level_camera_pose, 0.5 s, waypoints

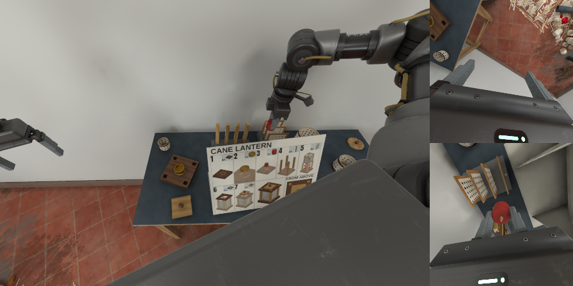R 235 495 463, 1 100 0, -10 0 -100, 36. L -508 400 238, 0 100 0, -92 0 -38, 110. Base. Camera 712, 0 81 59, 100 0 0
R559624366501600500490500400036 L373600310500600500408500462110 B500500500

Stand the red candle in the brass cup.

R509618355500600500491500400001
